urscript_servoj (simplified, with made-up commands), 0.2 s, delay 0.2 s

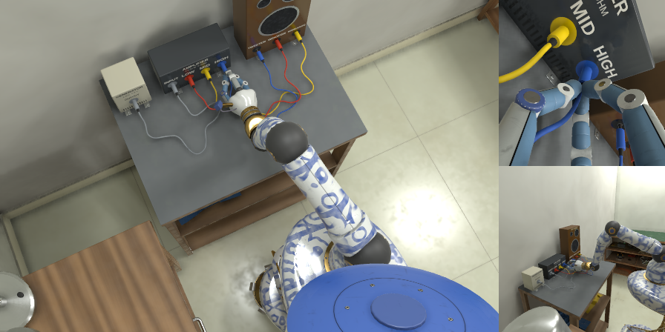R joints -21 58 -8 108 12 -62 64, 710 118 49, 98 7 -21, 17 -86 49, 0, tips 0 -9 147, 7 4 146, -6 2 147. Torso joints 551. Base. Camera -1 332 1570, 27 -11 -96, -36 -93 0
servoj([-0.3649, 1.0110, -0.1466, 1.8842, 0.2037, -1.0849, 1.1186])
rq_move(255)
set_thumb([0.000, -0.009, 0.147])
set_index([0.007, 0.004, 0.146])
set_middle([-0.006, 0.002, 0.147])
set_torso([0.551])
set_base([0.000, 0.000, 0.0000])

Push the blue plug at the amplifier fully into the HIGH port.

servoj([-0.3688, 1.0006, -0.1415, 1.9232, 0.2100, -1.1247, 1.1187])
set_thumb([0.000, -0.001, 0.143])
set_index([-0.002, -0.001, 0.142])
set_middle([0.004, -0.002, 0.142])
set_base([0.001, 0.000, -0.0004])
